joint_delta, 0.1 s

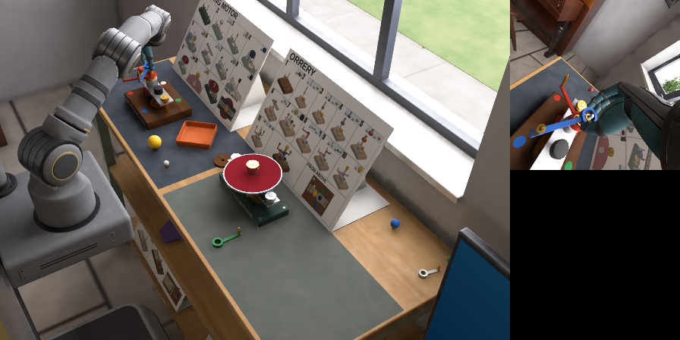R joints -18 52 38 66 -5 41 -44, 452 436 148, 0 0 -100, 12 99 0, 24, tips 13 19 105, 21 55 105, 6 56 105. Torso joints 529. Base. Camera -42 -1007 1043, 38 64 -66, 86 -52 0

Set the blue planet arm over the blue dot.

R501509501500499495491485t501515497i499492498m500495498 B500500500
